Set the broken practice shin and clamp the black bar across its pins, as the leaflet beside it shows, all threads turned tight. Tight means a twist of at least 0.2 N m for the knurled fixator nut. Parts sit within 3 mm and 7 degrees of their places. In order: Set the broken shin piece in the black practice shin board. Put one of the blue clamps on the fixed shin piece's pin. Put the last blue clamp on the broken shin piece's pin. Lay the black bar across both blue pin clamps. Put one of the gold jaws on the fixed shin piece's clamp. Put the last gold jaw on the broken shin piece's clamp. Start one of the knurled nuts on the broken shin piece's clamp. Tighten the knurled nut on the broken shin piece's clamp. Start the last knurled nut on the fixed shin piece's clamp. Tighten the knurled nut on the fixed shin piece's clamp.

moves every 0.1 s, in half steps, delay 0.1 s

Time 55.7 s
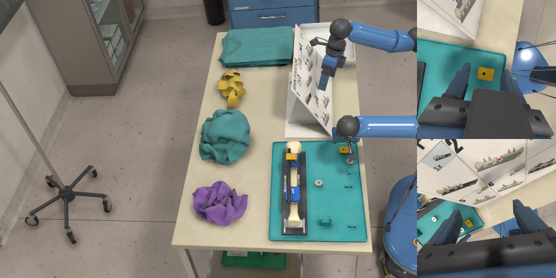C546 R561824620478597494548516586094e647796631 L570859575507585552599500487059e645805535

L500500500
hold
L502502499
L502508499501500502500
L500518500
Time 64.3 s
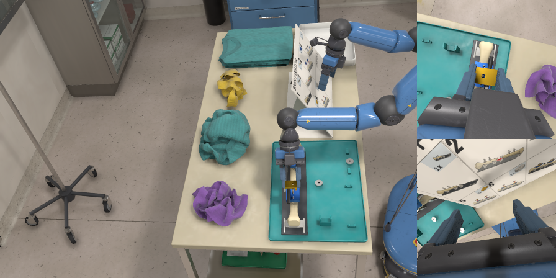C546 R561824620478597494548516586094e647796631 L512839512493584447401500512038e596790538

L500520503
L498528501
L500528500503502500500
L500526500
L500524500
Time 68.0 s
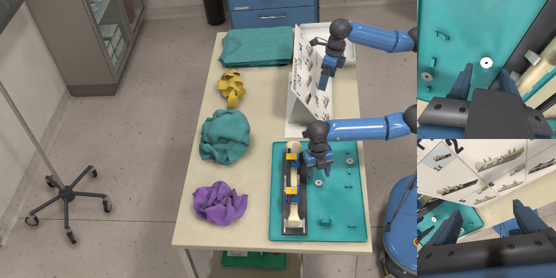C546 R560824620478597494548516586094e647796631 L539861537500600500401500487051e619801535

L500508500
L500520500
L500534500
L500542500
L500540500
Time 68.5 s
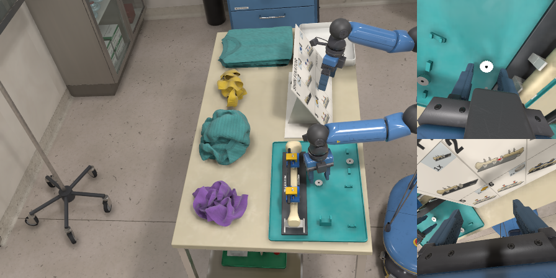C546 R561824620478597494548516586094e647796631 L539867537500600500401500487047e619801535

L500534500
L502522499
L502510499
hold
hold
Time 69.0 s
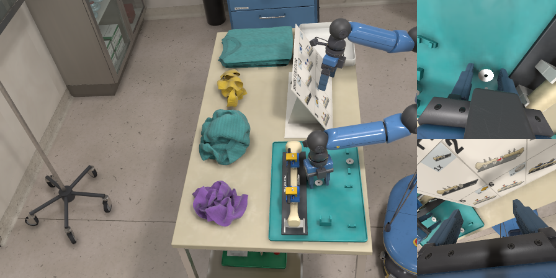C546 R560824620478597494548516586094e647796631 L539874537500600500401500487047e618801535

hold
L500500500500498500460
L500500500500498500460
L500500500500500500460
L500500500500500500460
hold
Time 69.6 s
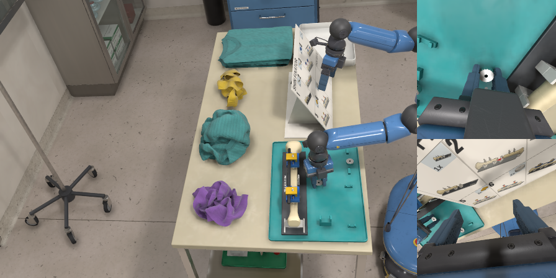C546 R560824620478597494548516586094e647796631 L539874537500600500401500486026e618801535

hold
L500494500
L500484500500498500500
L495466494500492500500
L486446486500482500500
L474434477500474500500
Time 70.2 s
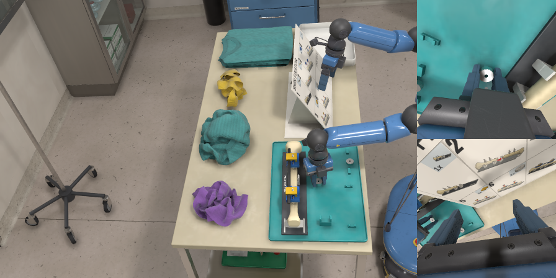C546 R560824620478597494548516586094e647796631 L539870536500600500401500483026e618801535

L465432469500468500500
L457434462500466500500
L454438458500464500500
L452440456500464500500
L451440454500464500500
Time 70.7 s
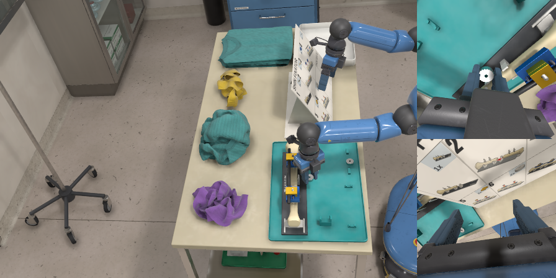C546 R560824620478597494548516586094e647796631 L529852528500600500411500455026e609797532

L451442454500466500500
L452446456500468500500
L460454463500472500500
L472468474500480500500
L483482485500488500500
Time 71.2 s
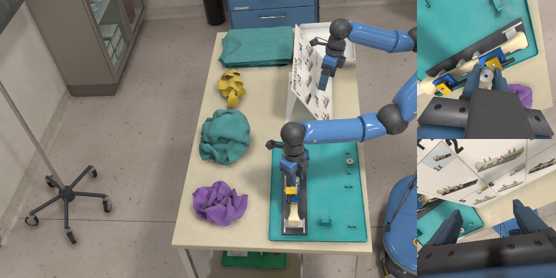C546 R560824620478597494548516586094e647796631 L516837516500600500429500429026e594789527

L493492495
hold
hold
L501510502
L500524500
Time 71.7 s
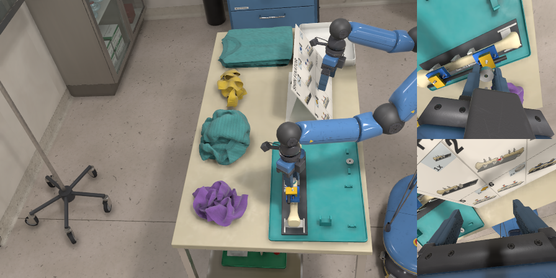C546 R561824620478597494548516586094e647796631 L513835514500600500433500426026e592787526

L500536500
L500540500
L501534502
L501522502498500501500
L501512502
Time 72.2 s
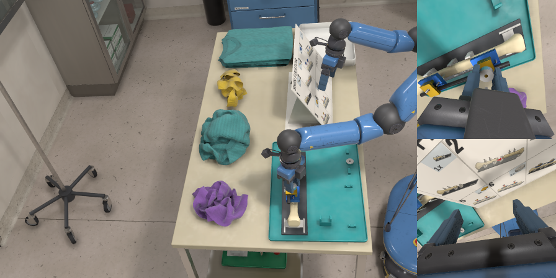C546 R560824620478597494548516586094e647796631 L513844514500600501433500426026e593787526

L500506500500508500500
L500502500500544500500
L502502499500582500500
L502502499500600500500
L501502502500604500500
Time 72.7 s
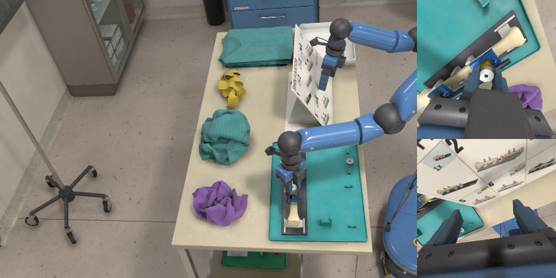C546 R561824620478597494548516586094e647796631 L513846514499600500413500451026e593787526

L501502502500606500500
L501502502500606500500
L503502500500606500500
L503502500499604498500
L502502499499604498500
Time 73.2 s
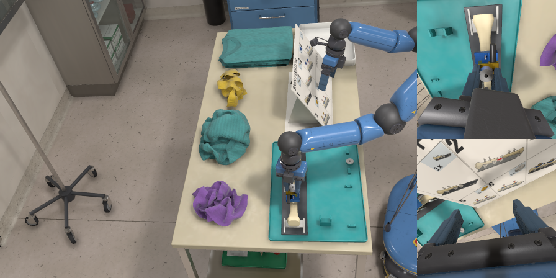C546 R561824620478597494548516586094e647796631 L513846514499600500412499547026e593787526

L500502500500604500500
L502502499500604500500
L503502500500606500500
L502502499499606498500
L500502500499604498500
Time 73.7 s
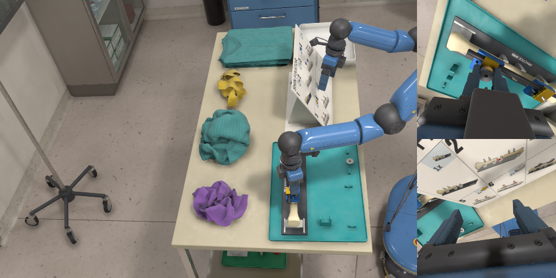C546 R561824620478597494548516586094e647796631 L513846514499600500491500600026e593787526

L500502500500604500500
L502502499500604500500
L502502499500604500500
L502502499500604500500
L502502499500606500500
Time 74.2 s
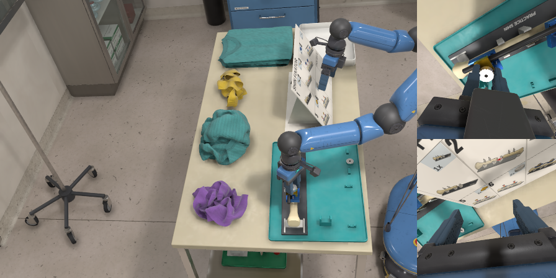C546 R561824620478597494548516586094e647796631 L513846514500600500578500562026e593787526

L502502499500606500500
L500502500500604500500
L500502500500604500500
L500502500500604500500
L500502500500604500500
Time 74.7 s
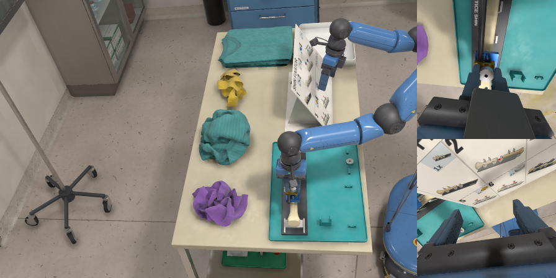C546 R561824620478597494548516586094e647796631 L513846514500600500595500468026e593787526

L500502500500606500500
L500502500500598500500
L500502500500560500500
L500502500500520500500
hold
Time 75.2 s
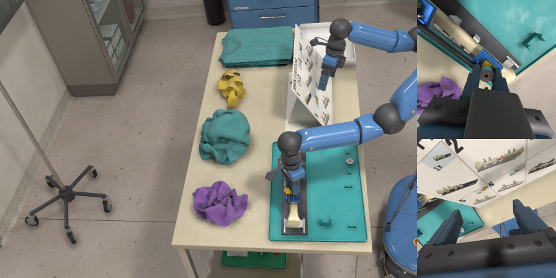C546 R561824620478597494548516586094e647796631 L513846514500600500538500408026e593787526

L500502500500500500500
hold
L500502500500500500510
hold
hold
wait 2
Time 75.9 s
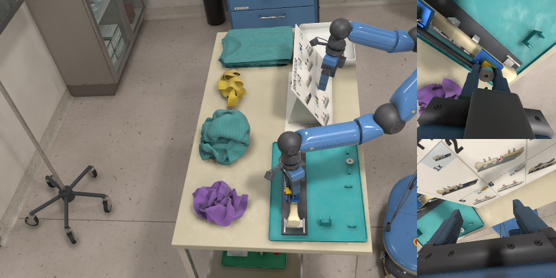C546 R561824620478597494548516586094e647796631 L514846514500600500536500407035e593787526

hold
L500498500500490500500
L502498499500452500500
L502498499500412500500
L500498500500394500500
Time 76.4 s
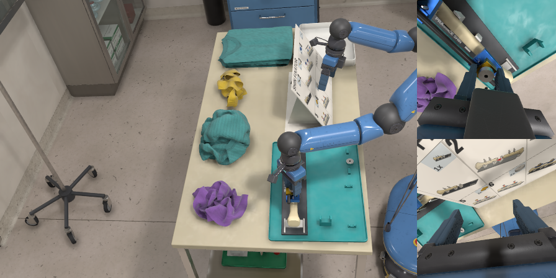C546 R560824620478597494548516586094e647796631 L514846514500600500559500419036e593787526

L500500500500392500500
L500500500500390500500
L501500502500390500500
L501498502500392500500
L500498500500390500500
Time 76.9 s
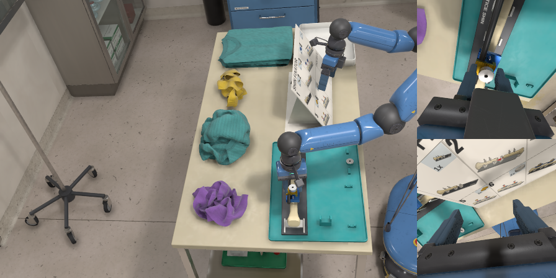C546 R560824620478597494548516586094e647796631 L514846514500600500600500509036e593787526

L500498500500390500500
L500500500500390500500
L502500499500390500500
L502500499500392500500
L500498500500390500500
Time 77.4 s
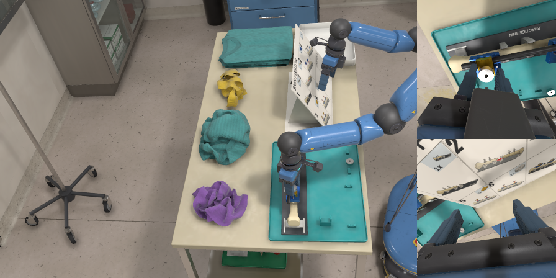C546 R560824620478597494548516586094e647796631 L514846514500600500543500591036e593787526

L501498502500390500500
L501498502500390500500
L500500500500390500500
L500500500500390500500
L500500500500392500500
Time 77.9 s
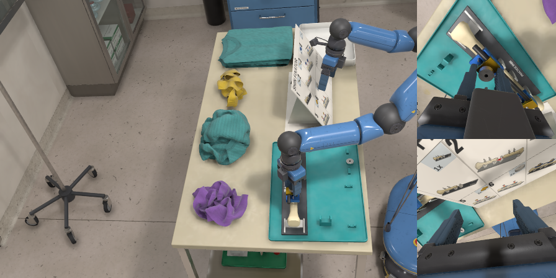C546 R561824620478597494548516586094e647796631 L513846514500600500443500582036e593787526

L500498500500392500500
L500498500501390502500
L500498500501390502500
L502500499500390500500
L502500499500390500500
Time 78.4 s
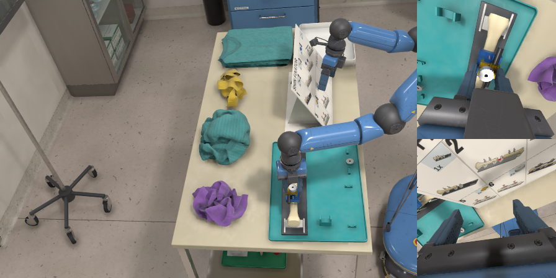C546 R560824620478597494548516586094e647796631 L513846514500600500400500492036e593787526

L500500500500390500500
L500498500500390500500
L501498502500392500500
L501500502500392500500
L500500500500398500500
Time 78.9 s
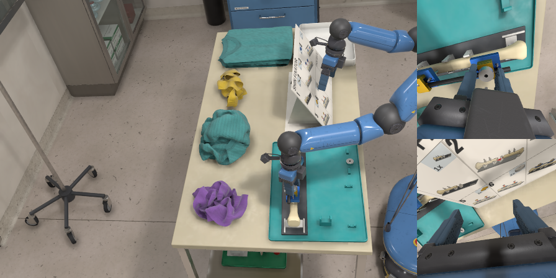C546 R560824620478597494548516586094e647796631 L514846514500600500456500410036e593787526

L500498500500436500500
L500498500500476500500
hold
hold
L502500499500502500464
hold
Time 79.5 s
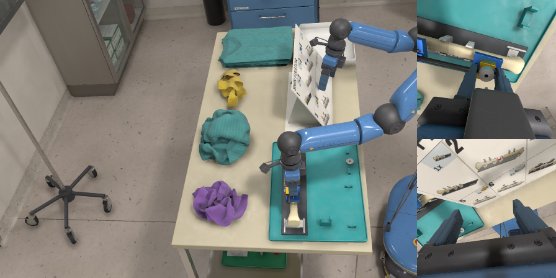C546 R560824620478597494548516586094e647796631 L513846514500600500494500400036e593787526

hold
hold
hold
hold
L500498500500508500500
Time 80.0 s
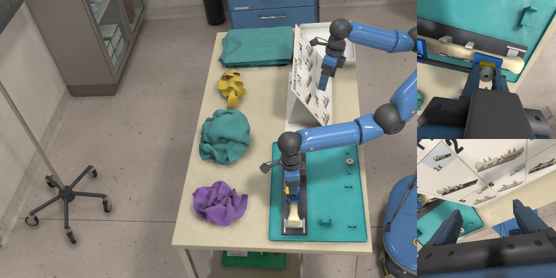C546 R560824620478597494548516586094e647796631 L514846514500600500494500400026e593787526

L500498500500546500500
L500498500500588500500
L501498502500606500500
L501498502500608500500
L500498500500610500500
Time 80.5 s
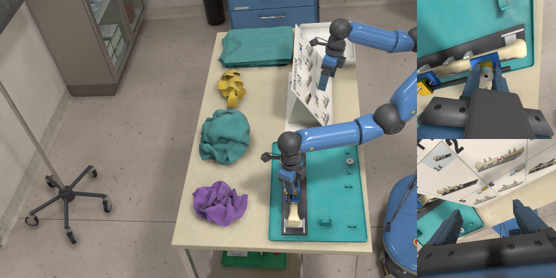C546 R560824620478597494548516586094e647796631 L514846514500600500434500425026e593787526

L500500500500610500500
L501500502500610500500
L501500502500610500500
L501500502500610500500
L501500502502610499500
